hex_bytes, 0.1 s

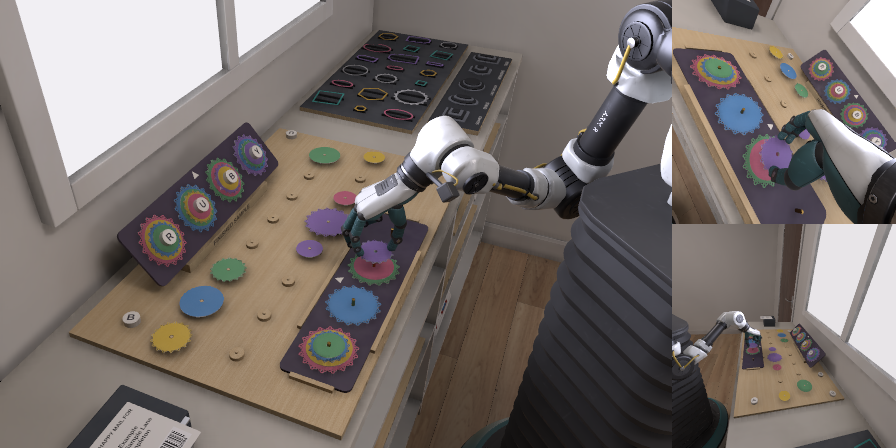R 85 685 830, -1 100 0, -99 -1 -13, 44, tips 15 17 124, 24 75 125, 6 78 126, -10 42 56, -22 41 51. Base. Camera 756, 1 61 79, 100 -2 0

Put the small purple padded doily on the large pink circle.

7FD8068387E480581CB1A800800800800800800800800800800800800800800800800800800
